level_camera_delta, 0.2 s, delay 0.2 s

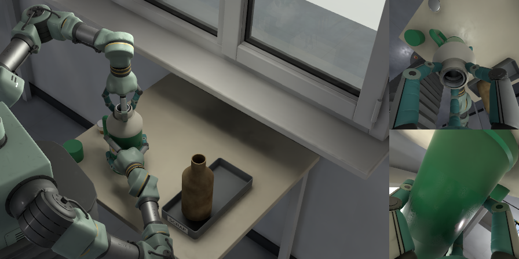R -206 1413 1412, -39 18 90, -92 1 -40, 102, tips 0 -83 143, 30 37 148, -31 34 146. L -185 1273 1419, 0 100 -1, 78 1 62, 52, tips 0 32 146, 29 -18 147, -32 -17 147. Base. Camera 1509, 2 69 72, 100 -3 0

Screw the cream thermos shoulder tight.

R499504499500500501485t497554505i499456494m521454484 L500502500501627500485t500478492i472517487m530515487 B500500500
